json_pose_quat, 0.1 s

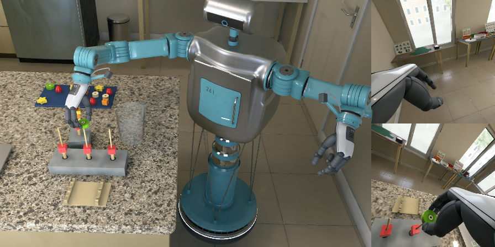R 666 -237 214, -1 16 -99, 100 9 0, 31, tips 15 21 124, 21 67 125, 4 68 125. L 456 509 291, 34 -37 -87, -73 -68 0, 14, tips 15 -27 124, 15 -67 125, 7 -44 74. Base. Camera 1266 604 991, -65 -44 -62, -59 81 4
{"right": {"position": [0.666, -0.237, 0.214], "rotation": [0.061, -0.671, -0.737, -0.056], "gripper": 0.031, "thumb": [0.015, 0.021, 0.124], "index": [0.021, 0.067, 0.125], "middle": [0.004, 0.068, 0.125]}, "left": {"position": [0.456, 0.509, 0.291], "rotation": [0.104, 0.885, -0.387, 0.236], "gripper": 0.014, "thumb": [0.015, -0.027, 0.124], "index": [0.015, -0.067, 0.125], "middle": [0.007, -0.044, 0.074]}, "base": [0.000, 0.000, 0.000]}

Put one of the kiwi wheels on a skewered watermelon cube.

{"right": {"position": [0.668, -0.237, 0.204], "rotation": [0.059, -0.671, -0.737, -0.055], "gripper": 0.017, "thumb": [0.015, 0.028, 0.123], "index": [0.021, 0.063, 0.124], "middle": [0.004, 0.065, 0.124]}, "left": {"index": [0.016, -0.066, 0.125], "middle": [0.006, -0.044, 0.074]}}
